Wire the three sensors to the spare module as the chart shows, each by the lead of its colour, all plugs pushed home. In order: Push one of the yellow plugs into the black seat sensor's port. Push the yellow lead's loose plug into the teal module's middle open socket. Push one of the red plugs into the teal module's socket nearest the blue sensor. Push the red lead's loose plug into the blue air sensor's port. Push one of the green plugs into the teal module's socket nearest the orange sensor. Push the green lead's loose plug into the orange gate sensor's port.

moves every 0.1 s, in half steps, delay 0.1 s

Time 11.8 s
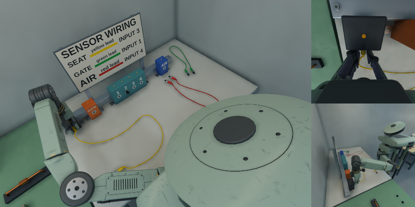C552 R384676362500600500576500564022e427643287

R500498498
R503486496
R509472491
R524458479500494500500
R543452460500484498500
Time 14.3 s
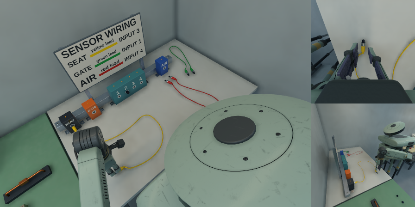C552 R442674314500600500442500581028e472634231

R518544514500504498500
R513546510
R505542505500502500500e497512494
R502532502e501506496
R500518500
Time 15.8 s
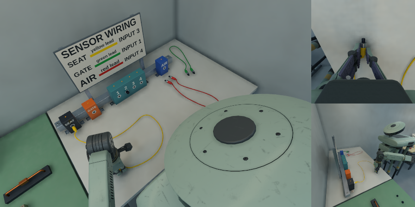C552 R445687316500600500444500583014e470637230

hold
hold
R500482504
R501460512500502500500
R506434533500512500500e469476530
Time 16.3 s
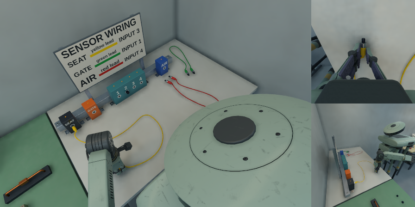C552 R445684316500600500444500583014e470637230

R513420559500524500500e440478552
R523438590500538500500e413478579
R531466615500550500500e390490606
R534488627500556500500e383502626
R536500627502560500500
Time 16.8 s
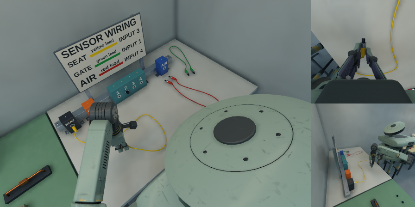C552 R450670338500600499472501596014e453631247

R536504627502564500500
R537504630502568500500
R537504634502570500500
R537504632502568500500e468498647
R537502630502566500500e482500643
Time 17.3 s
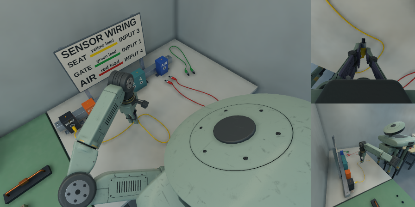C552 R460671371500600499530501595014e433630284

R534502629504562500500e493506640
R524508630504554500500
R510514628502546500500
R492520614502534500500
R473524592502520502500
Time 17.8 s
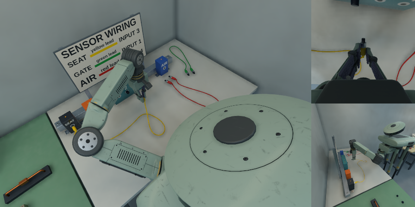C552 R466672405501600499572500569014e432632321

R469520558504508501500
R474516535
R486508514
R493504505
hold
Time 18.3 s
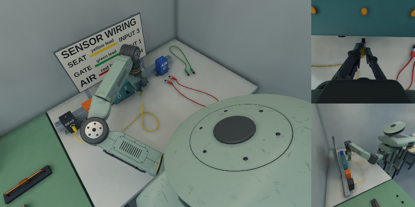C552 R461676416500600500576500565014e434636333

hold
hold
R496500502
R493500507
R493500509
R493500509
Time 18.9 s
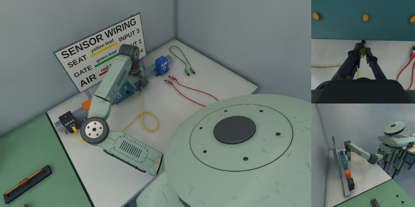C552 R460676417500600500576500565014e434636333

R493500509
R491500509
R493500509
R493500509
R493500509
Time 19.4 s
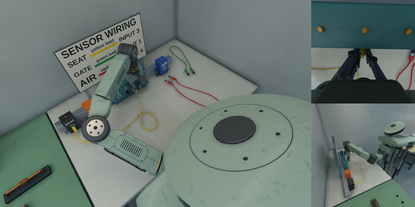C552 R458676420500600500576500565014e434636335

R491500509
R489500511
R489500511
R488500514
R488500514
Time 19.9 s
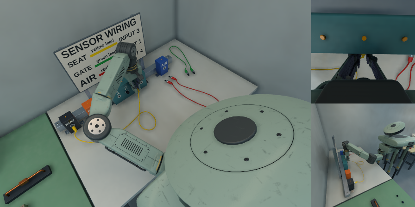C552 R457676421501600499576500565014e435637337

hold
hold
R493500507
R497500504
R498500500
R502500498
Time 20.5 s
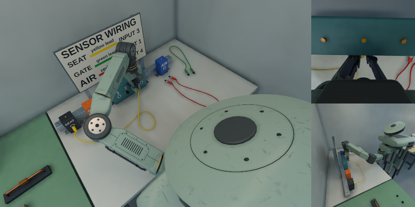C552 R457676422501600499576500565014e435637337

hold
R502500498
hold
hold
R500500500
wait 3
R500500500500500500515
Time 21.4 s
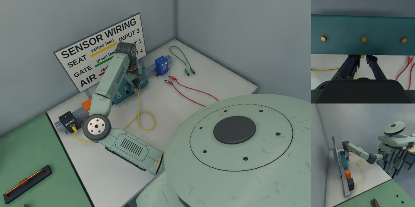C552 R457676422500600500576500565014e435637336

hold
hold
hold
hold
hold
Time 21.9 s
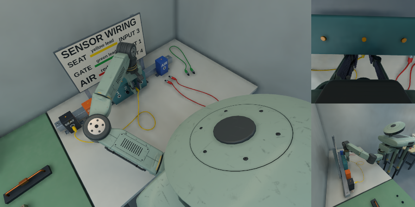C552 R457676422500600500576500565029e435637336

R502496498
R503484496
R510468499
R532452510500498500500
R558448525500496500500
R586468546500490500500
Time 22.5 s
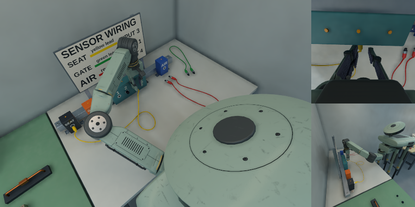C552 R461669423500600500575499566029e436634338

R604494558498484500500
R613510564498480500500
R609512563500478500500
R600512558502482500500
R583510550502486500500
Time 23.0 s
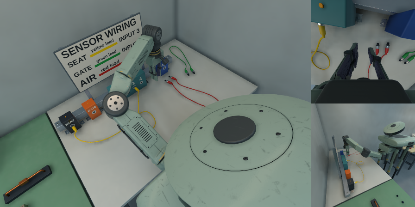C552 R490668439500600499563501577029e454630360

R559508535502492500500
R535504520502496500500
R513502508
hold
hold
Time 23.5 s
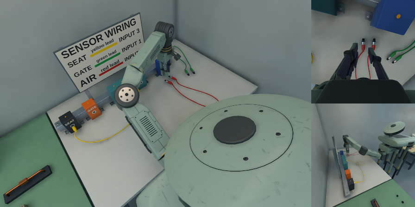C552 R499670444500600500560500580029e460630366

R505512495
R511528493
R517546488
R518556486
R513560490
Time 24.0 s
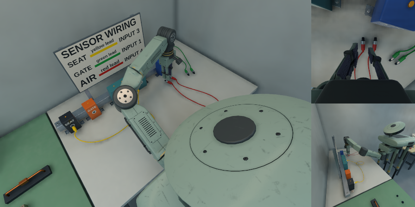C552 R502676442500600500560500580029e458632365

R505552495
R504536498
R502524498
R500510500
hold
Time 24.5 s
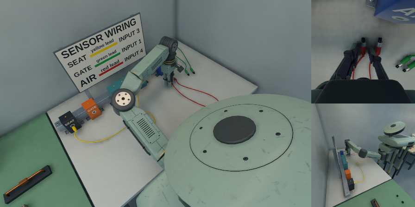C552 R503687441500600500560500580029e455637365

hold
R500500500500500500472
hold
hold
hold
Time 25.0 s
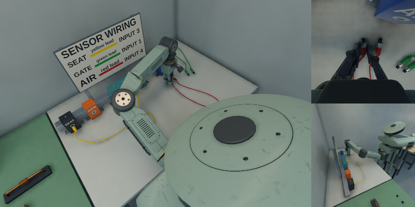C552 R503687441500600500560500580017e455637365

hold
hold
hold
hold
hold
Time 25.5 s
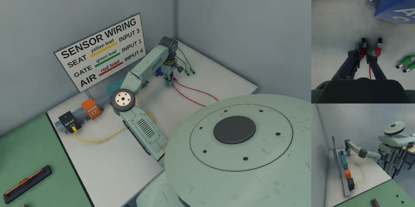C552 R503687441500600500560500580014e455637365

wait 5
R498484498
R491466495
R478438485500506500500
R462424472500510500500e488462465
R440434453500516500500
R424460437500522500500
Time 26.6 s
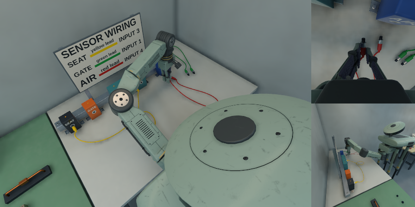C552 R497674437500600501564499577014e451630358

R411488431498524500500
R409508435498520500500
R418522458498514500500
R432528484
R452526504
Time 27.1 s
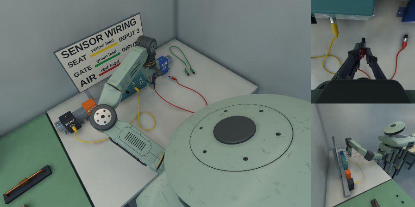C552 R477672423500600501575499566014e439633343

R475518513
R491508511
hold
hold
R500500498500502500500
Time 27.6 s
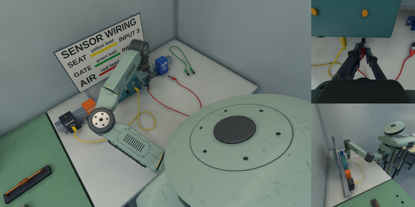C552 R471677424500600500576500565014e438636342

hold
R500500500
hold
R499500504
R495500507
R493500509
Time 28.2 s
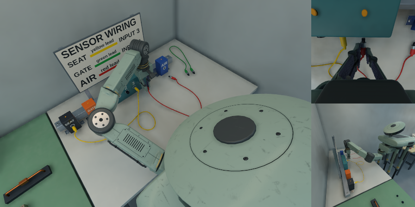C552 R470676425500600500577500564014e438636343

R493500509
R493500509
R493500509
R491500509
R493500509
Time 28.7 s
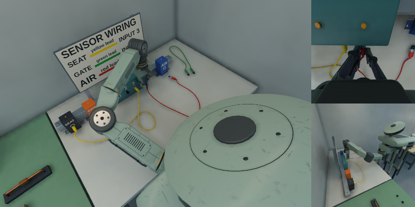C552 R468676427500600500577500564014e439636344

R493500509
R493500511
R491500511
R490500513
R490500515
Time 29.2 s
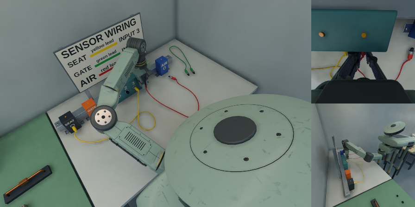C552 R467676428500600499576500564014e439636346

R490500515
hold
hold
R495502509
R497502504
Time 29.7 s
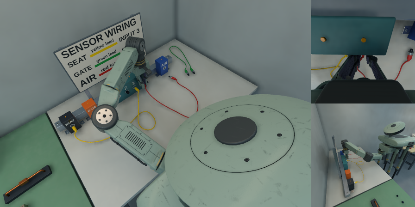C552 R466676429501600498576500564014e440637347

R500502502
R502502498
hold
R502500498
hold
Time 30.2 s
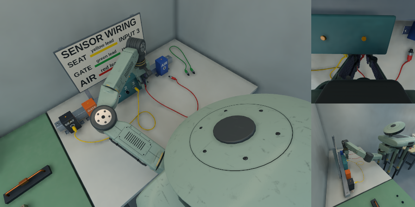C552 R466676429500600500576500564014e439636345

hold
R502500500500500500515
hold
hold
hold
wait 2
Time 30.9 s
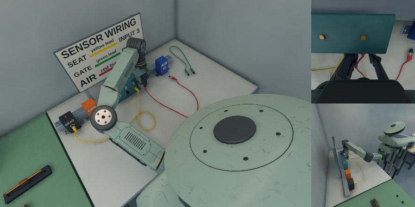C552 R467677429500600500576500564029e439636345

R502494498
R502482498
R514464502500498500500
R534448514
R558454531500494500500
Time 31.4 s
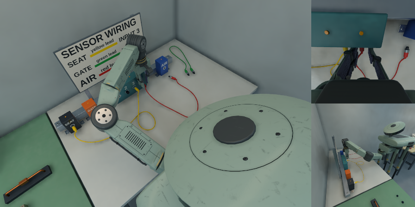C552 R469671429500600500576500565029e440635346

R583478550500486500500
R599500562500480500500
R603510568500478500500
R597512564500478500500
R590512559500482500500
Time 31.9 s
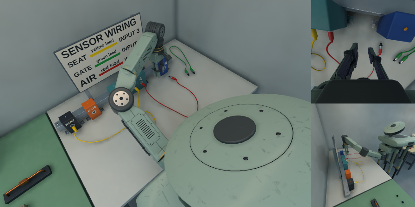C552 R492668444500600500566500576029e455631362

R568510544502488500500
R546506530502492500500
R522504515
R509502507
hold
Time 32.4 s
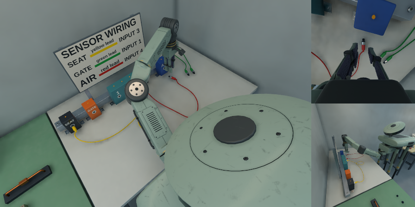C552 R505670452500600500559500581029e468632373

R500500500
hold
R502508498
R507520495
R513536490
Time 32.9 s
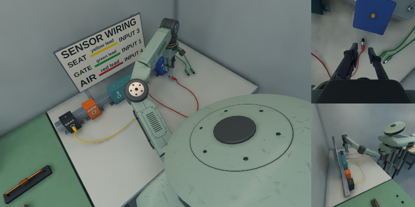C552 R506671452500600500559500581029e468632373

R518552486
R517558488
R511558493e486516498
R504544498
R502530498
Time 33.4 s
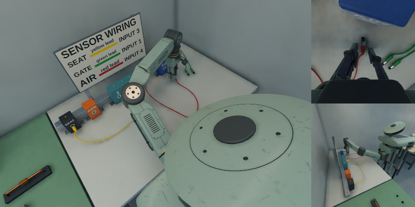C552 R509684450500600500559500581029e464636373

R502516498
hold
hold
R498500500500500500472
hold
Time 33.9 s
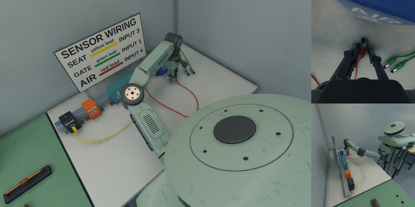C552 R509687449500600500559500581029e463638373

R500500500
hold
hold
hold
hold
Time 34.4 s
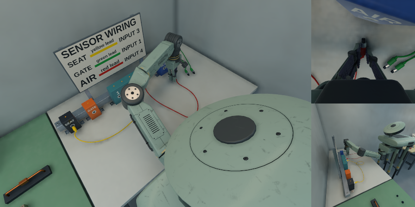C552 R509687449500600500559500581014e463638373

hold
hold
hold
R500484502
R498462500500502500500
R498432498500516500500
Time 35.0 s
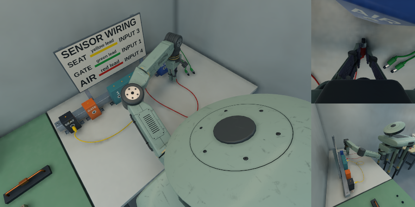C552 R509685450500600500559500581013e464636372

R496418497500532500500
R488450503500532500500
R477500509500522502500
R476526515
R482522514500504500500
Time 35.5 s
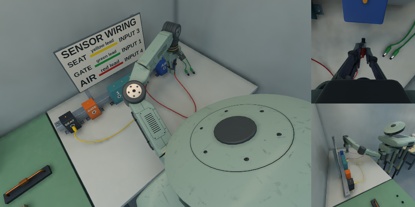C552 R507674450500600500574500567013e465633372

R493510509
hold
hold
hold
R498500502
R495498507
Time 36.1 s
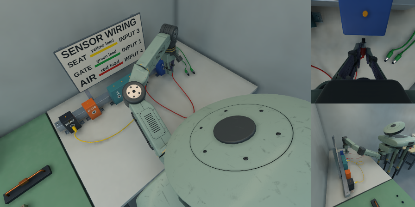C552 R504677452500600500575500566013e465635373

R493498509
R493498509
R493500509
R493500509
R493500509
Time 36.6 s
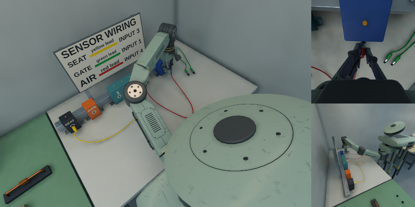C552 R503676454500600500575500566013e466635374

R493500509
R493500509
R491498509
R491498511
R489500511
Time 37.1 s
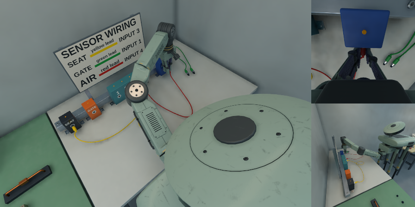C552 R501677456501600499575500566013e468636375

R490500513
R488500516
R490500513
hold
R493500509
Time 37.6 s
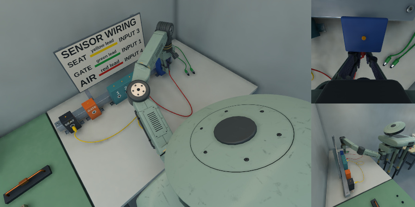C552 R500676457501600498575501566013e469637376

R495500507
R498500502
R500500500
R502500498
hold
